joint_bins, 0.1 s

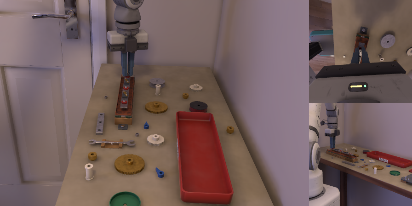R joints -24 30 99 0 51 -68, 555 226 59, 0 1 -100, 100 4 0, 7. Torso joints 435. Base. Camera 367 -687 444, 26 85 -47, 96 -27 5

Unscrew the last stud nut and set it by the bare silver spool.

128 128 128 127 128 85 0 128 128 128 128
